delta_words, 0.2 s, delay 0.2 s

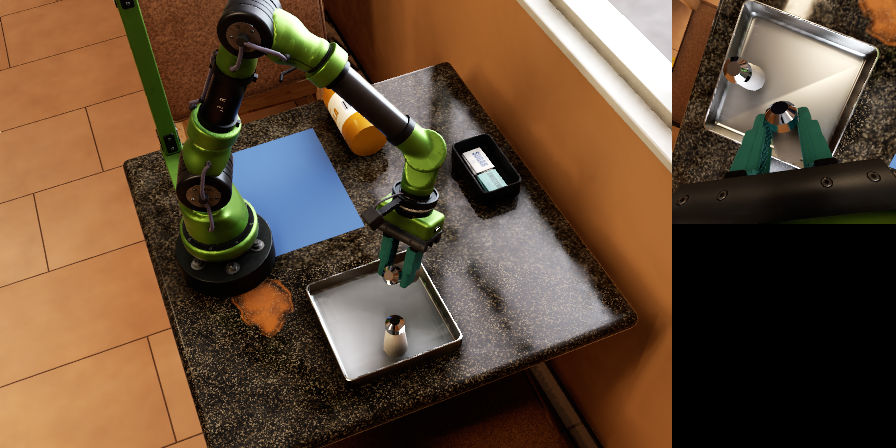R 21 1086 802, -21 93 -29, -79 1 61, 31. Camera 1928, -5 77 64, 100 7 0

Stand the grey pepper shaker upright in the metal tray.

R left 53 down 1 near 28 tipnear 21 ccw 4 tipleft 15 close 31
